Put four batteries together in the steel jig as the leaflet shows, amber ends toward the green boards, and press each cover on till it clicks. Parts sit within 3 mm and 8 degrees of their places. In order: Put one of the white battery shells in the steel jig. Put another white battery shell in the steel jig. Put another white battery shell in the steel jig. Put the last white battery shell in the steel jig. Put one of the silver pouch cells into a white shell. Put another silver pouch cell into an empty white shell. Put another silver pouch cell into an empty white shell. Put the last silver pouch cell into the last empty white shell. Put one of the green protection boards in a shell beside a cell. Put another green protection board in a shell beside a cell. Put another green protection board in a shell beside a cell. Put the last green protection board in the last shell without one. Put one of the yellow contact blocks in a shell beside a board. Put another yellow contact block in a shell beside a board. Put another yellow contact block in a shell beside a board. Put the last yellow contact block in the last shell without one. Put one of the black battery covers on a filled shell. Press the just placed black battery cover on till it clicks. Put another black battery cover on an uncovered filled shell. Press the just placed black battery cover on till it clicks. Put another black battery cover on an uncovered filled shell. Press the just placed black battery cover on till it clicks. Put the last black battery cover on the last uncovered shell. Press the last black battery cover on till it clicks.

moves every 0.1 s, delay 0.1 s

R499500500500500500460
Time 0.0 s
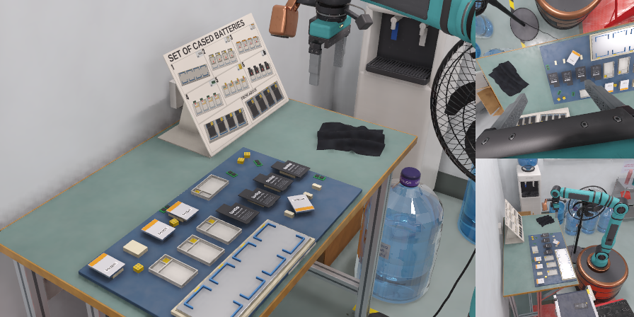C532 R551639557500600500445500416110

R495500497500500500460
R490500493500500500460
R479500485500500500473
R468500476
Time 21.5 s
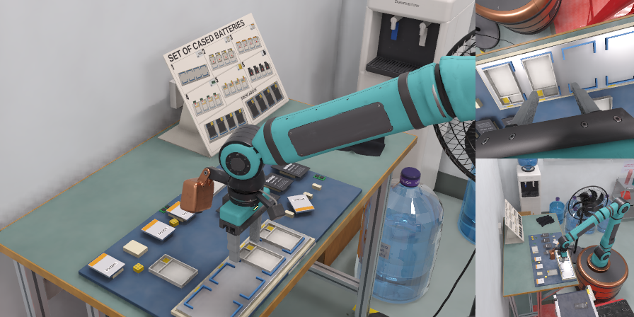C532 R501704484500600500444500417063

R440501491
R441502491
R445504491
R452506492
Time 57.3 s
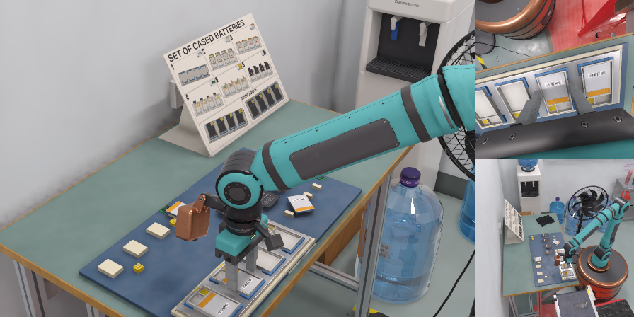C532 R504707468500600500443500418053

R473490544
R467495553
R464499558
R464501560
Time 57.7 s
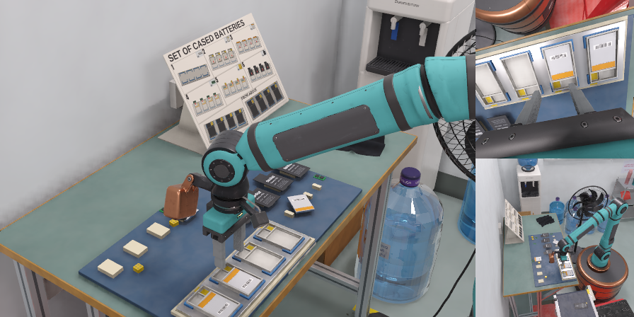C532 R495704483500600499443499418053

R464501561
R464501561
R463501561
R464501559501499500500
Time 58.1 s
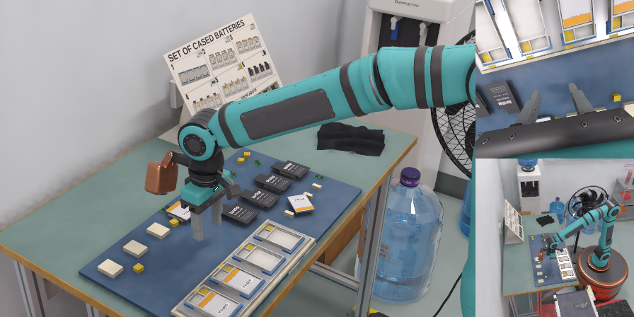C532 R483704504500600499443499418053

R467501555
R471502548
R479504535
R486505521
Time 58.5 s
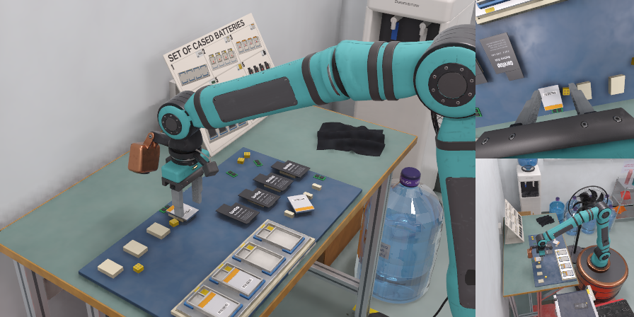C532 R472704523500600499444499417053

R494504509
hold
hold
hold
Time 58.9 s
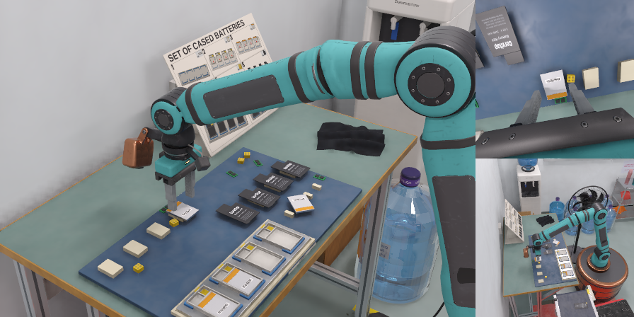C532 R470706527500600499444500417053

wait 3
R500499499
hold
hold
R501505499
R501511499
R501514499
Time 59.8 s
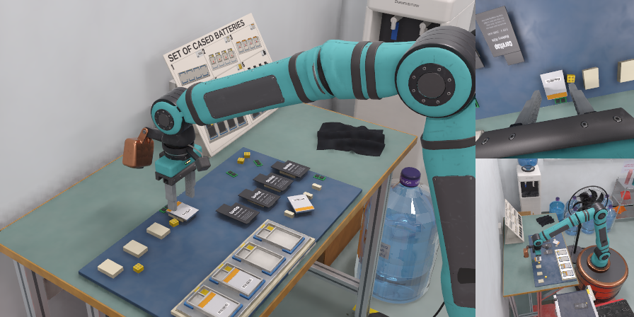C532 R470706527500600500444500417053

R500513499
R500510499
R499507499
hold
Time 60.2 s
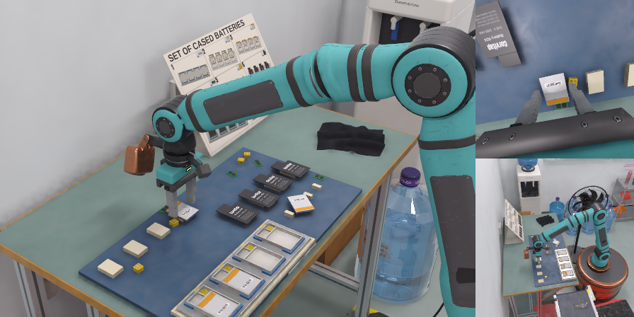C532 R470711527500600500444500417053

R500501499
hold
hold
hold
R500500499500500500489
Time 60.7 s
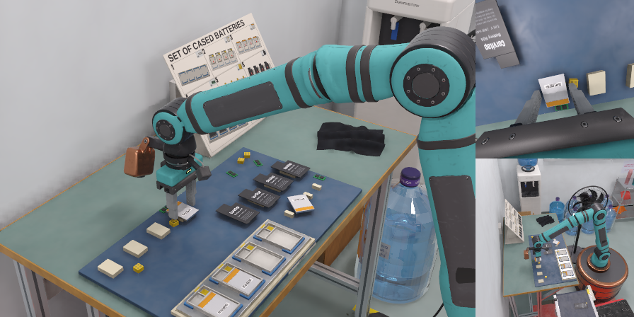C532 R470711527500600500444500417053

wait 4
R500500499500500500496
hold
hold
R500496499
R501492498
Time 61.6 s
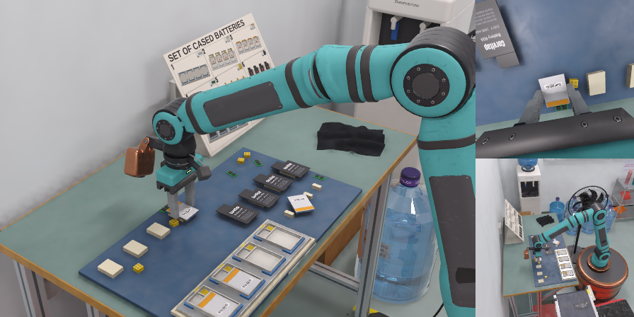C532 R470711527500600499444500417045

R508484492
R517478483
R530480471
R540487461
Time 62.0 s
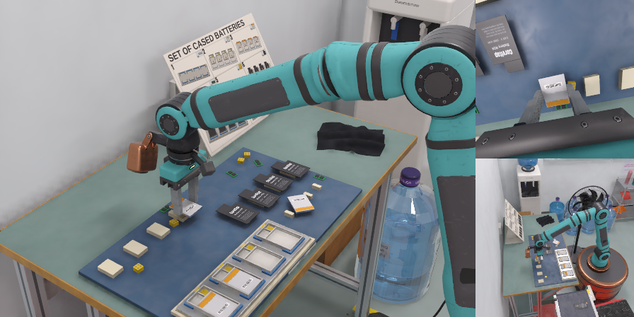C532 R475705522500600500444500417045

R547494455
R549498453
R549499453
R548500454
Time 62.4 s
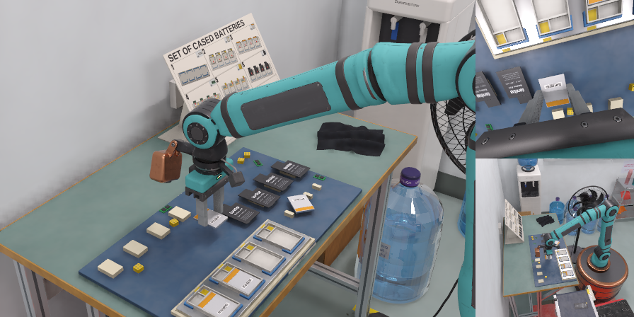C532 R491704506500600500444500417045

R548500454
R548501455
R545501458
R538503463
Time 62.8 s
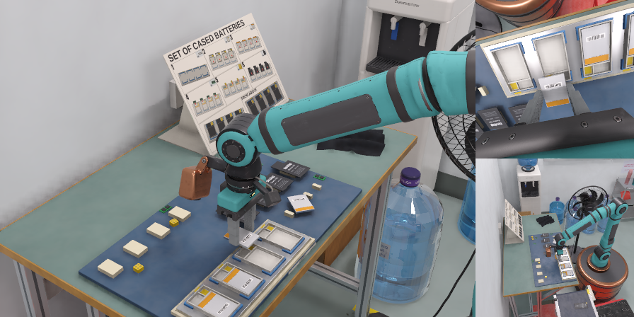C532 R508704491500600500444500417045

R526505474
R515508485
R506508494
R501507498
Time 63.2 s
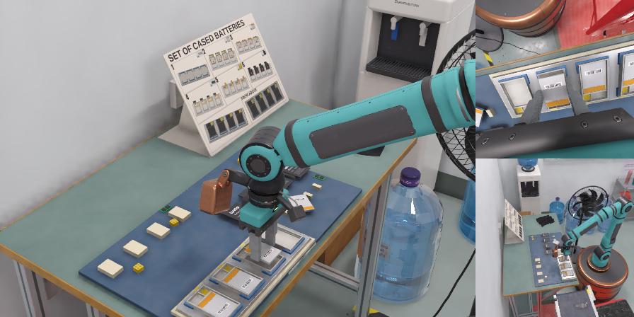C532 R516706484500600500444500417045

R499504499
hold
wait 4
R498501501
hold
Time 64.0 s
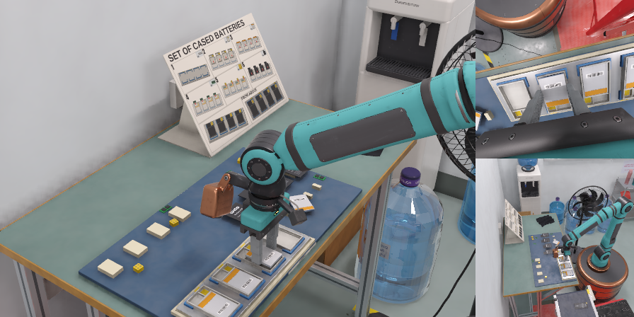C532 R516707484500600500444500417045

hold
hold
hold
R499502500
R499503500
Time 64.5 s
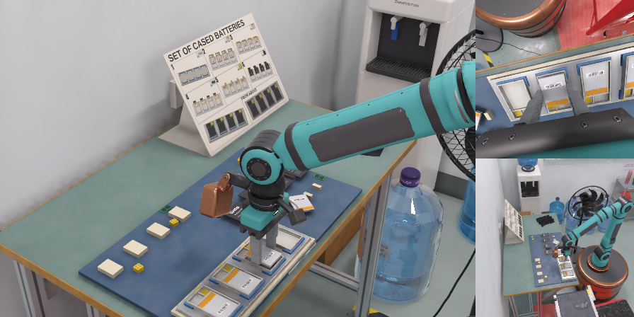C532 R515707484500600500444500417045

R499505500
R499505500
R499504499
hold
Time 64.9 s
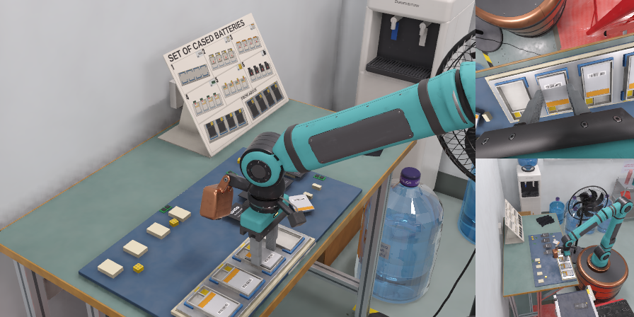C532 R515709484500600500444500417045

hold
R499501500
hold
R499501500500500500510
R499501500500500500508
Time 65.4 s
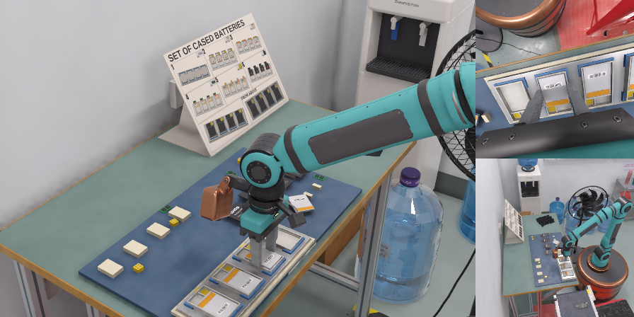C532 R515709484500600500444500417056

hold
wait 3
R499497500
R500493501500498500500
R503489508500487500500
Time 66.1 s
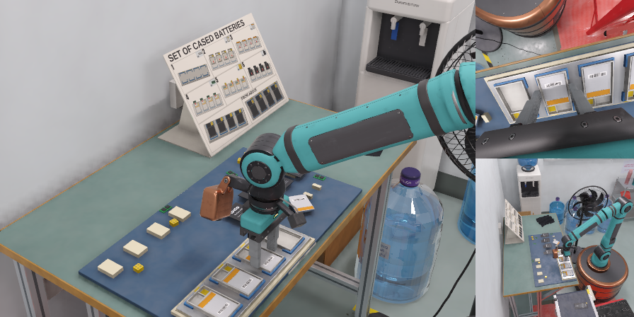C532 R515708484500600499444499417053

R506488516500474500500
R510491524500463500500
R512495529500457500500
R514498532500455500500
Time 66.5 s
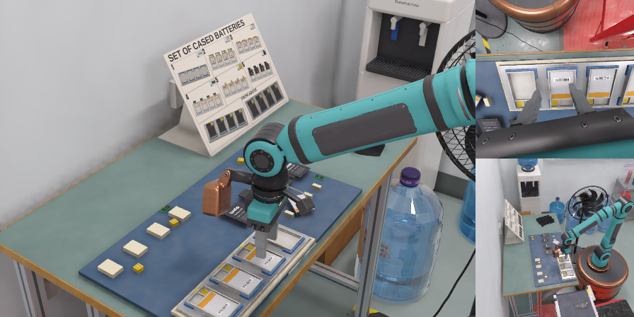C532 R518704490500600499472499404053

R515499534501454500500
R515500534501454499500
R515500534501454499500
R514501533500455499500
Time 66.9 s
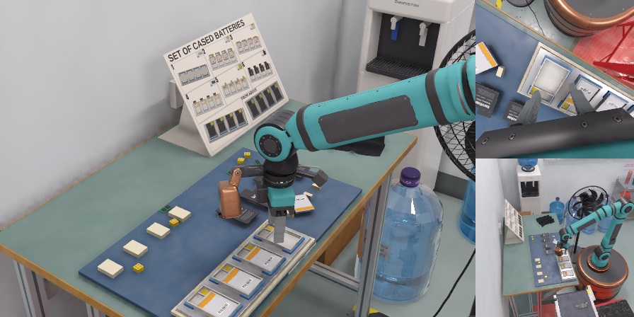C532 R524704501500600500527500404053

R514500533500455500500
R514500534500455500500
R514500534501454500500
R515501534501454499500
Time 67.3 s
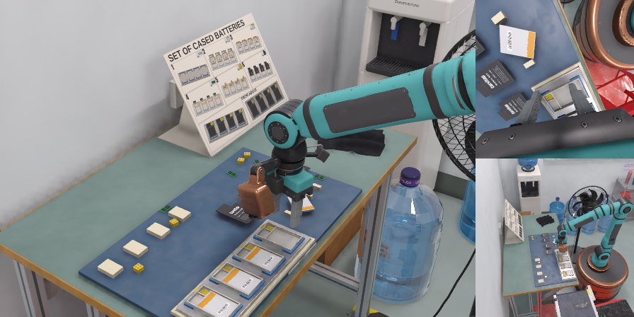C532 R529704513500600499573500432053

R515501533501454499500
R515501533501455499500
R514501533501455500500
R513502531501458499500
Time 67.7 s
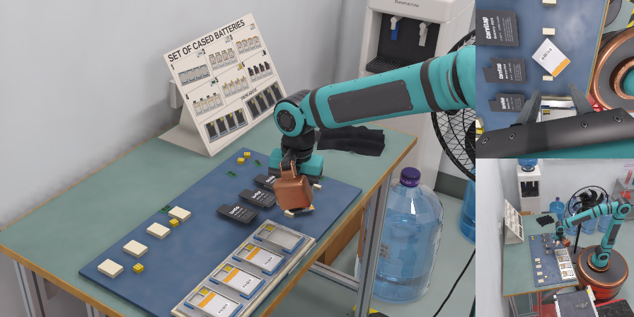C532 R535704525500600500598500481053

R511503527500463499500
R508504519500474499500
R504505512500484499500
R501504505501492500500
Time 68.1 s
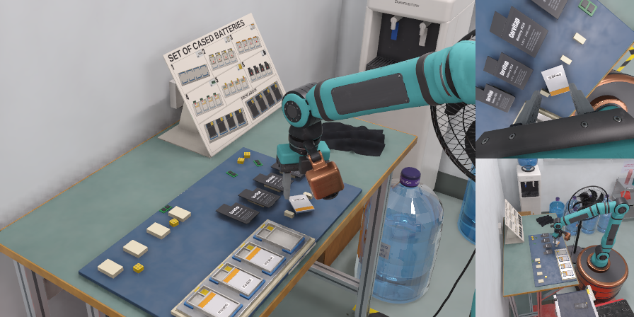C532 R539705534500600500597500522053

hold
hold
hold
R499506500
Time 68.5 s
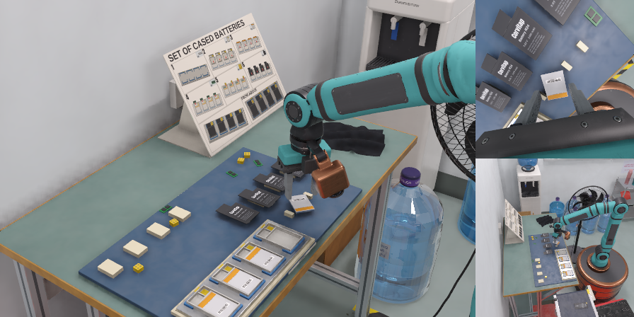C532 R539706535500600500596500527053

R500512500
R500515500
R499514500
R499510500
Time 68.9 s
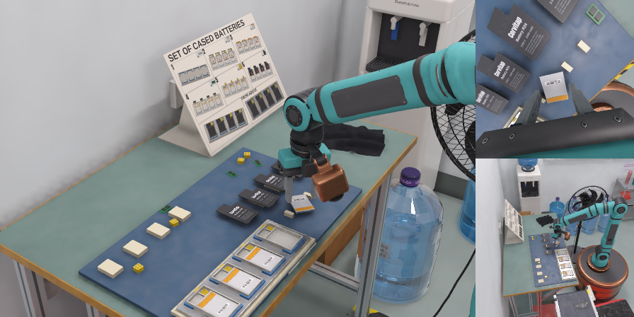C532 R539709535500600500596500527053

R499508500
hold
hold
hold
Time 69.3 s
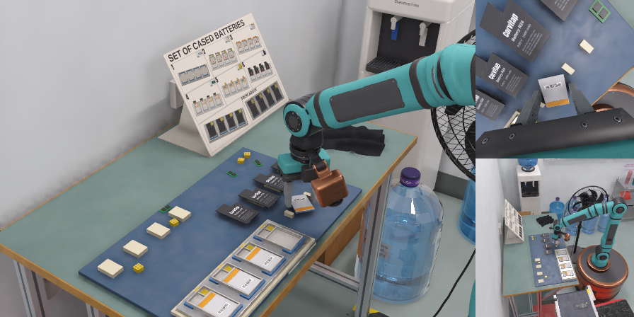C532 R539712535500600500596500527053

hold
R499500500500500499489
hold
hold
R499500499500500500500
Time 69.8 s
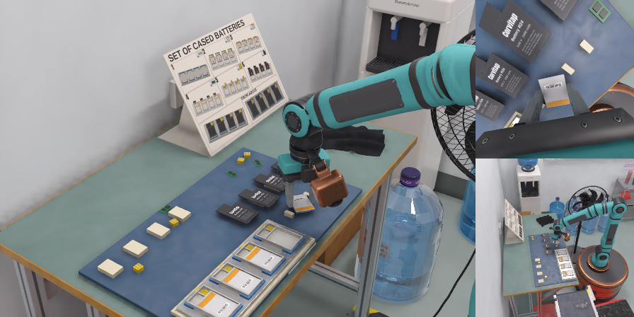C532 R539712535500600500596499527045

hold
hold
hold
R499497500
R499493500500502500500
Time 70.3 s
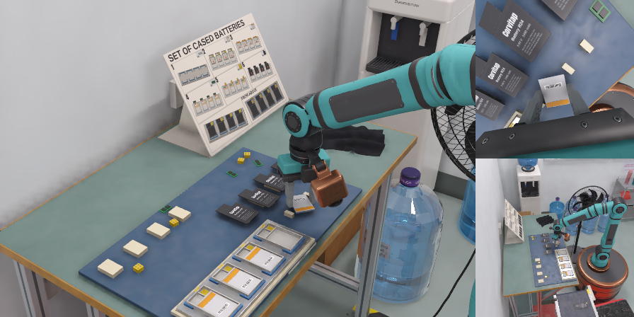C532 R539711535500600500596500527045

R498487497500511500500
R497484493500523500500
R494484487500534500500
R493487482500541500500
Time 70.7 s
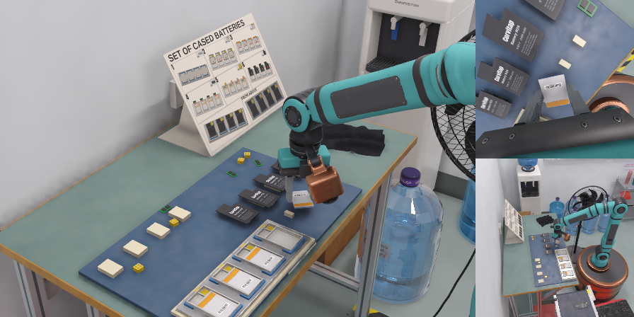C532 R539707533500600500600500504045

R491492478500544500500
R491495477500546500500
R490497476499546500500
R490499476499546500500
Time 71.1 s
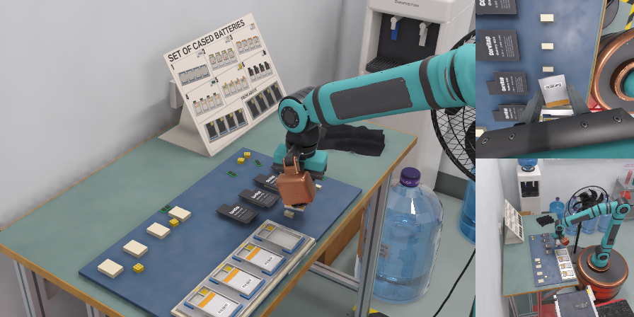C532 R536704525501600500587499452045

R490500475500546501500
R491500475500547501500
R491500475500547501500
R491500475500546500500
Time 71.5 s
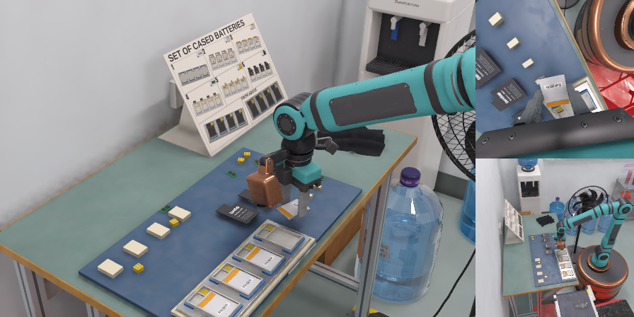C532 R533704517500600500548500412045

R490501475500546500500
R490501475500546500500
R490501476500547500500
R490501476500546500500
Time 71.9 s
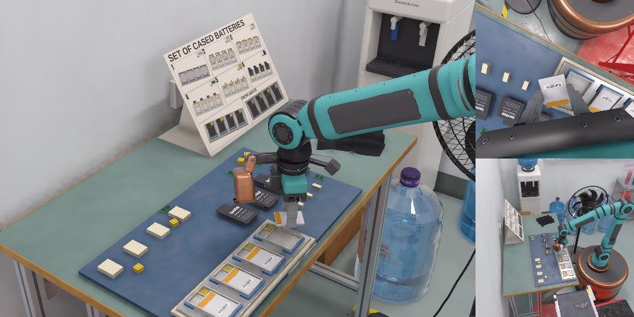C532 R530704508500600500493500400045

R491502478500543500500
R492503480500537501500
R494506486500526501500
R496507492499516500500
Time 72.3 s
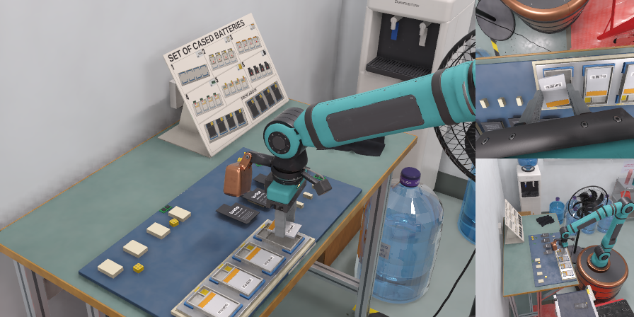C532 R527705501500600500450500414045

R498508497
R499506499
hold
hold
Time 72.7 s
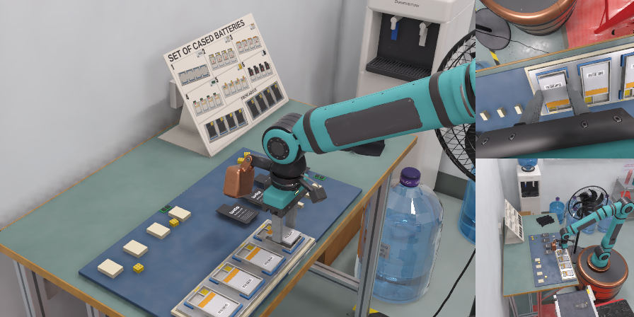C532 R527707501500600499444499417045

R499501500
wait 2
R499501499
R499503499
R499505499
R499506499
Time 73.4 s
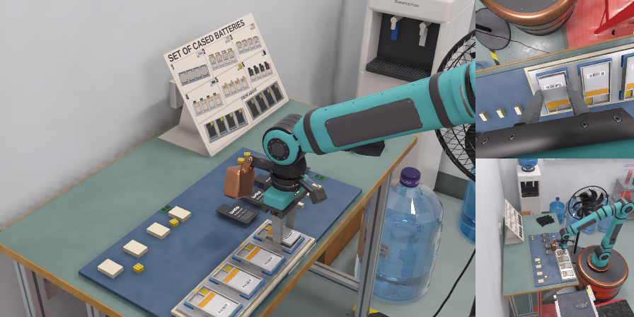C532 R527708500500600499444499417045

hold
hold
R499501500
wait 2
R499501500501500500510
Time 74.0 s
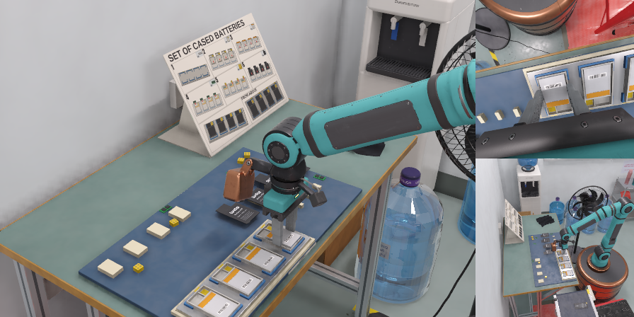C532 R527709500500600499444499417045

R499500500501500500508
hold
hold
hold
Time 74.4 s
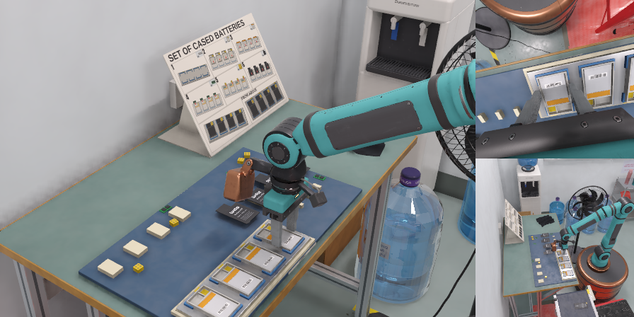C532 R527709500500600500444500417053

hold
R499498499500500500474
R499494502500499500500
R504489513500490500500
R510487527500480500500
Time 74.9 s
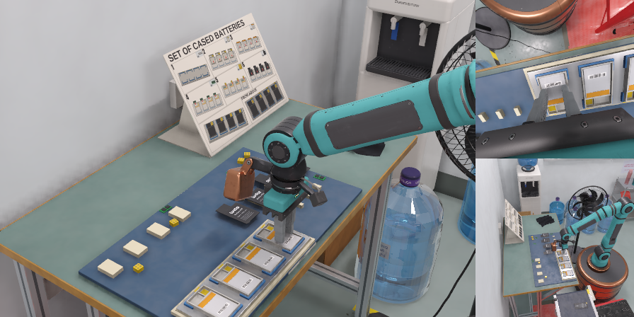C532 R527707501500600500445500416027

R516490542500471500500
R519495552500465500500
R522499557500462499500
R523500559500461499500
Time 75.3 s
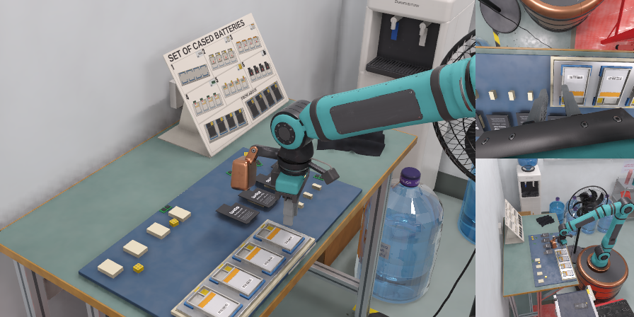C532 R533704515499600499477499403027

R523500559501461499500
R523501559501461499500
R523501559501461499500
R523501559501461499500
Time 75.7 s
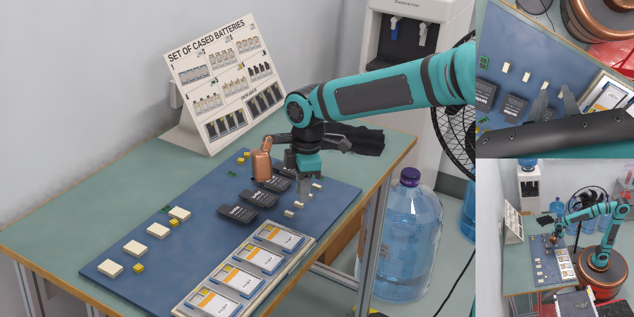C532 R541704536500600499524499403027

R523501560501461500500
R523502559501462500500
R521505554501465499500
R518509546501469499500
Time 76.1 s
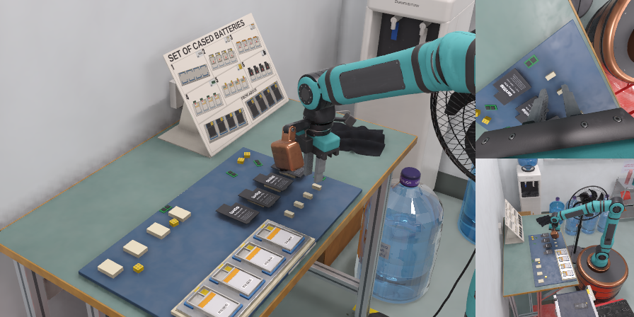C532 R550704556499600499566500424027

R512511532501477499500
R506512518500486499500
R502508507500493499500
R500504502
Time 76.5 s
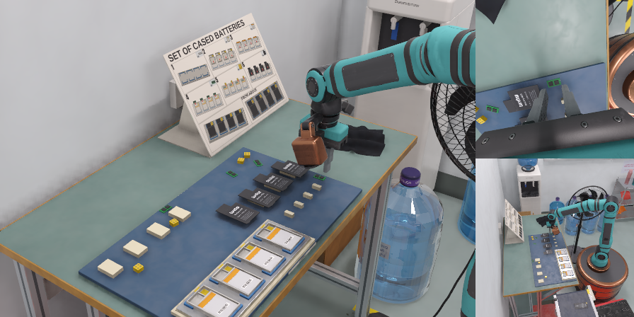C532 R554708567500600499583500444027

hold
hold
R499506500
R500511500
